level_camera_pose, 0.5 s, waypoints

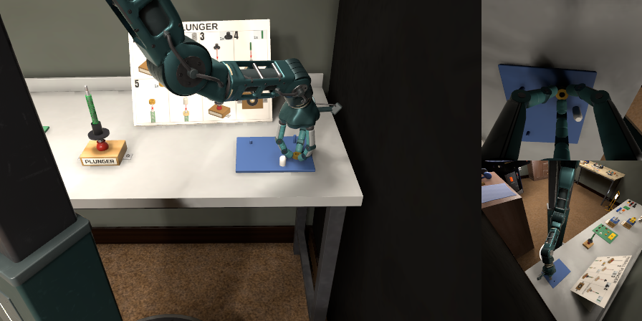R 132 560 818, 1 100 0, -44 0 -90, 18, tips 0 -17 152, 15 9 154, -14 8 153. Base. Camera 585, -1 58 81, 100 2 0
R533640454501600500456500410018t500500500i500500500m500500500 B500500500

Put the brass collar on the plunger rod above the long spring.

R533640455500600500456500410001t500510496i488493492m511493493
